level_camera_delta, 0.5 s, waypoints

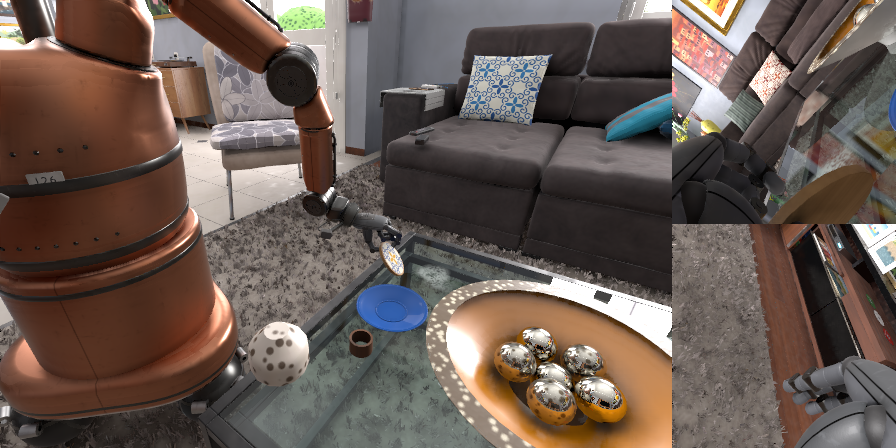R -437 264 237, 0 100 0, 15 0 -99, 81, tips 13 -10 103, 18 89 104, 3 90 105, -11 90 102. L 127 435 717, 45 88 -12, -85 47 23, 14, tips 14 -21 90, 14 -58 90, 5 -37 55, -8 -34 50. Camera 849, 0 45 89, 100 1 0

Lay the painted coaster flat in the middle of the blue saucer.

R500500500 L504499499500500500495t501496500i501505501m500500506r500500505
